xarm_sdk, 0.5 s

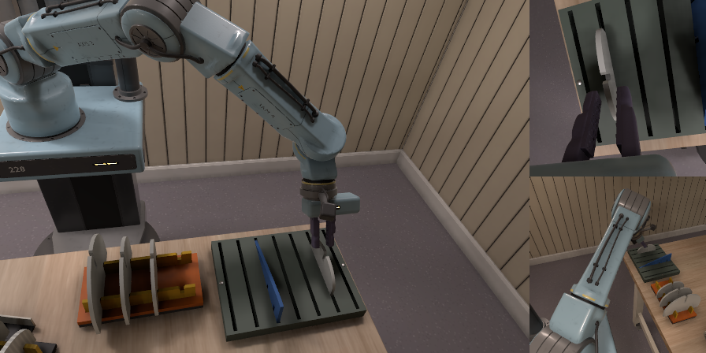R 488 541 84, 53 0 -85, 0 -100 0, 18. Camera 896 279 641, -71 24 -66, 23 97 10
arm.set_servo_cartesian([488.4, 541.1, 84.0, 179.7, -31.8, 0.0])
arm.set_gripper_position(213)

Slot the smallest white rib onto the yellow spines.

arm.set_servo_cartesian([489.2, 541.8, 56.4, 180.0, -32.1, 0.1])
